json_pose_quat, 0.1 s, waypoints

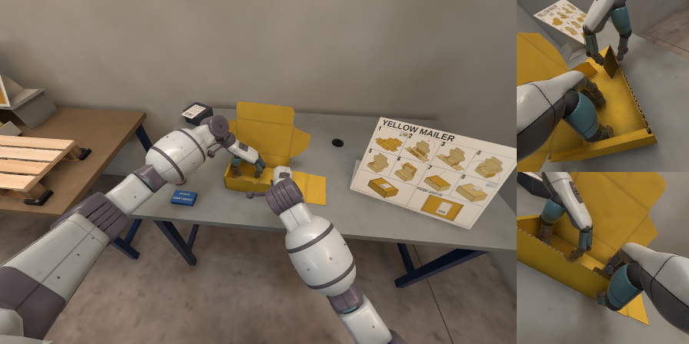R 632 -48 849, 23 -2 -97, 96 -15 23, 26, tips 20 35 152, 29 79 153, 6 85 153. L 727 85 823, 0 0 -100, 0 100 0, 56, tips 22 -20 153, 30 -95 155, 6 -97 155. Base. Head 3 49. Camera 154 5 1497, 65 4 -76, 6 -100 0
{"right": {"position": [0.632, -0.048, 0.849], "rotation": [0.082, 0.755, 0.646, 0.079], "gripper": 0.026, "thumb": [0.020, 0.035, 0.152], "index": [0.029, 0.079, 0.153], "middle": [0.006, 0.085, 0.153]}, "left": {"position": [0.727, 0.085, 0.823], "rotation": [0.001, -0.001, 1.000, 0.000], "gripper": 0.056, "thumb": [0.022, -0.020, 0.153], "index": [0.030, -0.095, 0.155], "middle": [0.006, -0.097, 0.155]}, "base": [0.000, 0.000, 0.000], "head": [0.060, 0.859]}

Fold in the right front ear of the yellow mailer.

{"right": {"position": [0.631, -0.034, 0.851], "rotation": [0.051, 0.757, 0.649, 0.054], "gripper": 0.006, "thumb": [0.023, 0.048, 0.149], "index": [0.029, 0.073, 0.152], "middle": [0.006, 0.078, 0.153]}, "left": {"position": [0.727, 0.085, 0.805], "rotation": [0.000, -0.001, 1.000, 0.016], "gripper": 0.065, "thumb": [0.021, -0.017, 0.153], "index": [0.029, -0.109, 0.155], "middle": [0.006, -0.097, 0.156]}, "base": [0.000, 0.000, -0.001], "head": [0.056, 0.858]}
